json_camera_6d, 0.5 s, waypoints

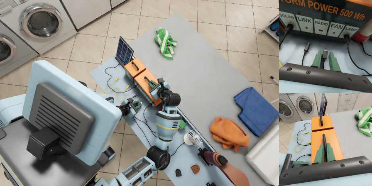R 72 -60 936, -44 -45 78, 78 -62 8, 10. L -6 75 1044, 61 -22 76, 56 80 -22, 23. Base. Camera 1685, 2 -28 -96
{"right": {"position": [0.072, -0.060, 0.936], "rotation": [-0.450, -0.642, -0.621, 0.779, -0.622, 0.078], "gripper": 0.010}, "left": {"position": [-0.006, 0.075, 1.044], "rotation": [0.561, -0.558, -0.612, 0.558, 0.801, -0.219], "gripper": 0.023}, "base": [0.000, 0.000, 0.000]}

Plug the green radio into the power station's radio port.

{"right": {"position": [0.072, -0.057, 0.947], "rotation": [-0.451, -0.653, -0.608, 0.779, -0.621, 0.090], "gripper": 0.000}, "left": {"position": [-0.005, 0.078, 1.051], "rotation": [0.560, -0.558, -0.613, 0.557, 0.801, -0.220], "gripper": 0.000}, "base": [0.000, 0.000, 0.000]}
